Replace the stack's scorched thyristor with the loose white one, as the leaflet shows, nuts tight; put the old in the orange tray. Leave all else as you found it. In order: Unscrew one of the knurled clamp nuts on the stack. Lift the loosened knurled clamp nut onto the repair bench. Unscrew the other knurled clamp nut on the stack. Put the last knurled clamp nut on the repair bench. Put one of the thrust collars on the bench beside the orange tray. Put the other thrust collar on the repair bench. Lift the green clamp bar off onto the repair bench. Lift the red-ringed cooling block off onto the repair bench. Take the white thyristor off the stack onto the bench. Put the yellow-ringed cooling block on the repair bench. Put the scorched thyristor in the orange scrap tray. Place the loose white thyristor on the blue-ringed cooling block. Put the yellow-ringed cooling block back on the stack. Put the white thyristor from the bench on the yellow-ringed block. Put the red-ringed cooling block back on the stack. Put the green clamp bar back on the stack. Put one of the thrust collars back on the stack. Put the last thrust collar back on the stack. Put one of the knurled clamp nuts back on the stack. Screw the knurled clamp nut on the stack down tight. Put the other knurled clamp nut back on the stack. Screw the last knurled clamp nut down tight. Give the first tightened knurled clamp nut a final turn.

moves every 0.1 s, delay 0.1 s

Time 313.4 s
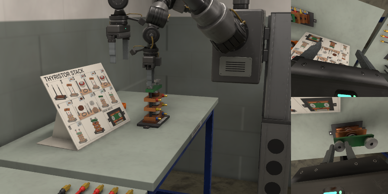C513 R504579652500600500528500596033e523482705 L475544592500600500469500405110e504461539

R500500501500536500500e498505502
R500500501500535500500
R501500500500536500500
R501500500500536500500
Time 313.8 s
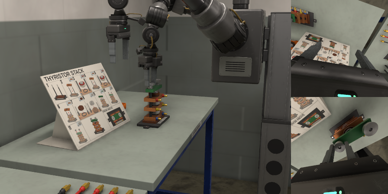C513 R503579653500600500570500572033e522484706 L475544593500600500469500405110e504461539

R501500500500536500500
R501500500500534500500
R501500499499527500500
R500500499499519500500
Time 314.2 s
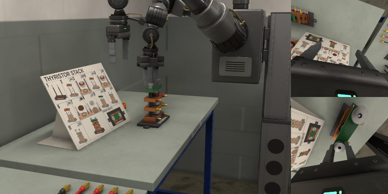C513 R504579653500600500595500532032e521488707 L475544593500600500469500405110e504461539

R500500499500513500500e500500500
R500500499500512500500
R500500499500512500500
R500500500500500500500
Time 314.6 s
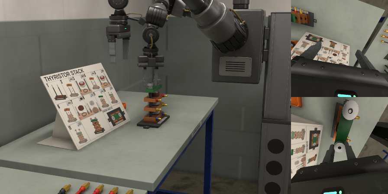C513 R504579653500600500599500512032e521488708 L475544593500600500469500405110e504461539

hold
hold
R500500500
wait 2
R500500500500504500500
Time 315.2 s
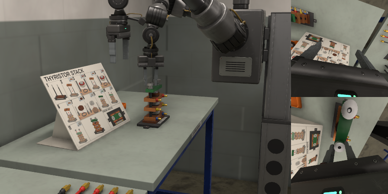C513 R504579653500600500599500511032e520489708 L475544593500600500469500405110e504461539

R500500500500511500500e501497499
R500500500500518500500e502493498
R500500500500522500500
R500500500500523500500
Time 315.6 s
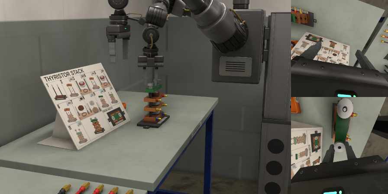C513 R504579653500600500600500497033e521487707 L475544593500600500469500405110e504461539

R500500500500522500500e500501501
R500500501500521500500
R500500500500521500514
R500500500500516500500
